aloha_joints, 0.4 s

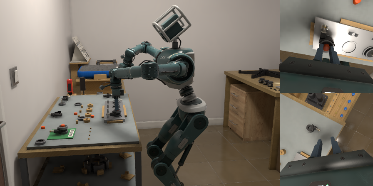R joints 124 69 -116 136 -100 96 114, 365 -317 174, 26 -32 -91, -76 -64 0, 30. L joints 100 51 -106 111 -87 80 59, 428 213 89, -1 0 -100, 0 -100 0, 21. Torso joints 340. Base. Camera 448 1873 585, -9 -97 -24, -99 10 -2
[1.745, 0.885, -1.847, 1.933, -1.511, 1.401, 1.024, 0.19, 2.169, 1.199, -2.028, 2.375, -1.740, 1.674, 1.983, 0.27, 0.340, 0.000, 0.000, 0.000]

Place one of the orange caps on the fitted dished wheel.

[1.743, 0.885, -1.848, 1.933, -1.513, 1.399, 1.025, 0.33, 2.169, 1.198, -2.028, 2.375, -1.740, 1.674, 1.983, 0.27, 0.340, 0.000, 0.000, 0.000]
